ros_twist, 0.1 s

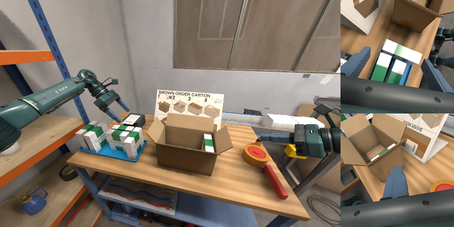R 470 -278 233, 53 71 -47, 80 -60 0, 0. L 561 306 226, 5 -59 -81, -99 -11 1, 96. Base. Head 8 30. Camera 119 13 506, 86 12 -50, 14 -99 0

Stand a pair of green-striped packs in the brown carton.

right_twist: {linear: {x: 0.000, y: 0.000, z: 0.000}, angular: {x: 0.00, y: 0.00, z: 0.00}}
right_gripper: {position: 0.000}
left_twist: {linear: {x: 0.007, y: 0.128, z: -0.004}, angular: {x: 0.01, y: -0.01, z: -0.43}}
left_gripper: {position: 0.096}
cmd_vel: {linear: {x: 0.000, y: 0.000}, angular: {z: 0.00}}
head: {pan: 0.00, tilt: 0.00}
